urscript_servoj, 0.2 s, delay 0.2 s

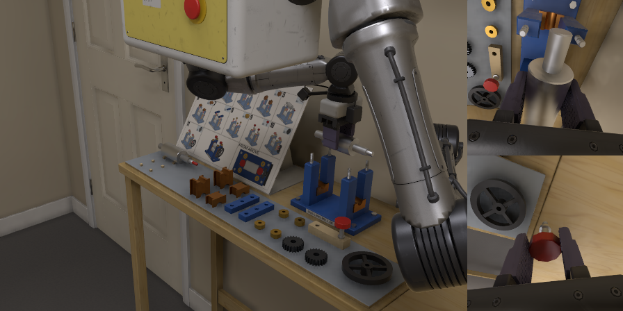R joints -14 33 -21 124 25 -96 4, 274 -262 139, 0 0 -100, 50 -87 0, 34. L joints 33 18 -62 103 37 -102 -26, 404 36 193, 0 1 -100, 100 -1 0, 42. Torso joints 624. Base. Camera -568 -680 668, 61 68 -40, 75 -67 1
servoj([-0.2398, 0.5828, -0.3593, 2.1555, 0.4344, -1.6708, 0.0659]) # right
rq_move(162) # right
servoj([0.5689, 0.3060, -1.0779, 1.7935, 0.6508, -1.7883, -0.4504]) # left
rq_move(140) # left
set_torso([0.624])
set_base([0.000, 0.000, 0.0000])

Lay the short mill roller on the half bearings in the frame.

servoj([-0.2390, 0.5825, -0.3590, 2.1541, 0.4353, -1.6698, 0.0649]) # right
rq_move(255) # right
servoj([0.5408, 0.2956, -1.1066, 1.6968, 0.6145, -1.6813, -0.4835]) # left
rq_move(167) # left
set_base([0.000, 0.000, 0.0001])
